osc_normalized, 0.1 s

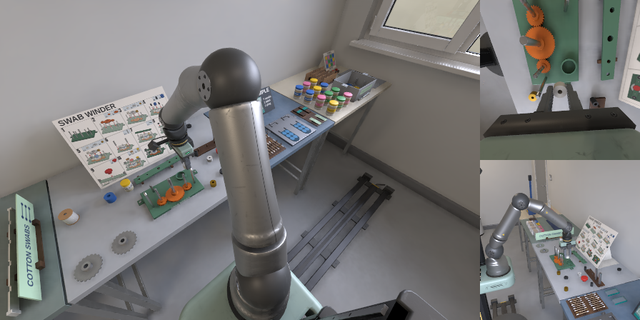R 529 -60 98, 1 0 -100, 100 -1 1, 26. Base. Camera -6 99 674, 53 -43 -73, -64 -77 0

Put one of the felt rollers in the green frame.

[-0.033, 0.117, 0.065, 0.000, 0.000, 0.000, 0.64, 0.000, 0.000, 0.000]
